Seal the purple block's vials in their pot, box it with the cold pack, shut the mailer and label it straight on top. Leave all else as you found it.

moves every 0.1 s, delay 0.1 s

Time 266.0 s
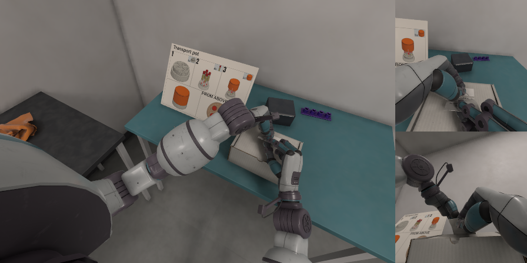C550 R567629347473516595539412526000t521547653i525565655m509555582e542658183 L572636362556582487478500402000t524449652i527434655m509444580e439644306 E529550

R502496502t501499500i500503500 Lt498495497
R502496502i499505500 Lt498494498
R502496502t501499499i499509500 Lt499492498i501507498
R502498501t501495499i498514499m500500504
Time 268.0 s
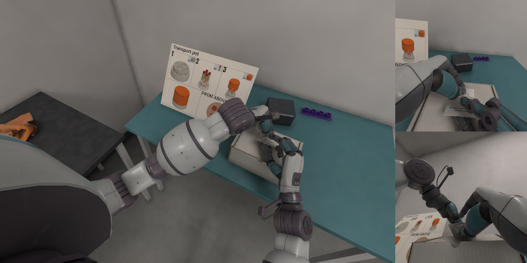C550 R566627345474516595539412526011t517534654i524577655m508554593e541658180 L572636362556582487478500402000t523449653i525434655m509444580e438644305 E529550

R493497488t508508499e496498487 Li502509497
R491497486t510509499e494497485
R490499484t510508498e492496483 Lt498491496i501508497
R490498484t510508498e490495483 Lt497492496
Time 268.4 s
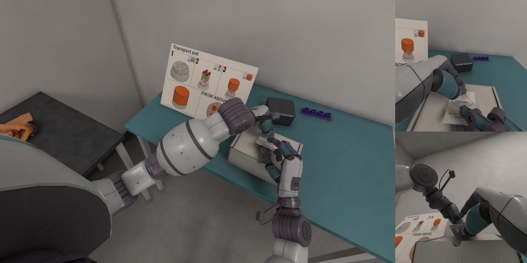C550 R563627340474516595539412526007t520538654i524577655m508554593e537656175 L572636362556582487478500402000t524449653i526434655m509444579e438644306 E529550

R492500486e492496485 Lt498492497
R496501493t501500500e495498492 Li501509497
Rt499498500e499500497
Rt497497501 Lt498491498
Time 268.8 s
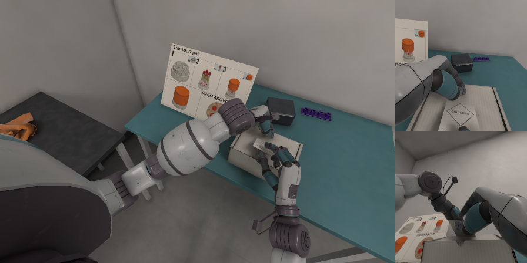C550 R560627336474516595539412526002t527543652i524577655m508554593e535655171 L572636363557581488478500402000t524449653i526434655m509444579e439644306 E529550

Rt496497501
Rt496497501
Rt497498500 Li501510497
Rt498498500 Lt499491497i501511496
